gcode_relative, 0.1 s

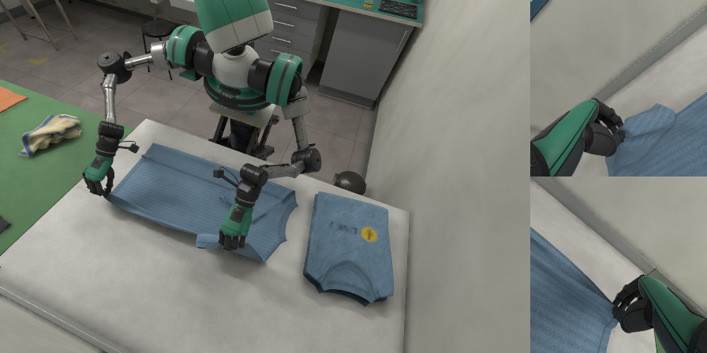R 605 -254 55, 19 0 -98, 98 3 19, 0, tips 17 47 121, 20 61 126, 4 58 125, -13 53 121, -28 55 109. L 618 246 127, 19 0 -98, -98 -1 -19, 0, tips 16 -46 121, 21 -60 125, 3 -59 125, -13 -54 122, -28 -56 109. Base. Camera 858 404 856, -56 -16 -81, -38 92 7

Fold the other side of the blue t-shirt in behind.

T1 G91 G1 X-2.8 Y-0.2 Z1.3 A0.1 B-0.8 C0.0 S0.0
T2 G91 G1 X-7.5 Y-0.5 Z2.9 A0.2 B-0.7 C0.3 S0.0
